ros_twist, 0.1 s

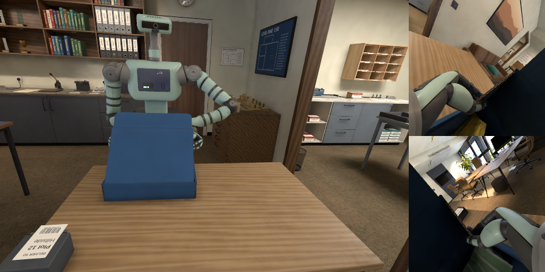R 412 -139 179, 86 47 -22, 41 -87 -26, 4, tips 13 28 105, 14 43 106, 3 45 105. L 423 210 185, 87 -46 -17, -42 -88 24, 4, tips 12 -28 104, 16 -43 106, 2 -47 107. Base. Camera 1305 133 566, -93 14 -35, 13 99 5

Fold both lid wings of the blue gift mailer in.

right_twist: {linear: {x: -0.034, y: -0.002, z: -0.057}, angular: {x: -0.01, y: -0.08, z: 0.02}}
right_gripper: {position: 0.000}
right_thumb: {thumb_x: 0.000, thumb_y: 0.000, thumb_z: 0.000}
right_index: {index_x: 0.000, index_y: 0.000, index_z: 0.000}
right_middle: {middle_x: 0.000, middle_y: 0.000, middle_z: 0.000}
left_twist: {linear: {x: -0.035, y: 0.000, z: -0.058}, angular: {x: -0.01, y: -0.21, z: 0.02}}
left_gripper: {position: 0.000}
left_thumb: {thumb_x: 0.000, thumb_y: 0.000, thumb_z: 0.000}
left_index: {index_x: 0.000, index_y: 0.000, index_z: 0.000}
left_middle: {middle_x: -0.002, middle_y: -0.011, middle_z: 0.009}
cmd_vel: {linear: {x: 0.000, y: 0.000}, angular: {z: 0.00}}
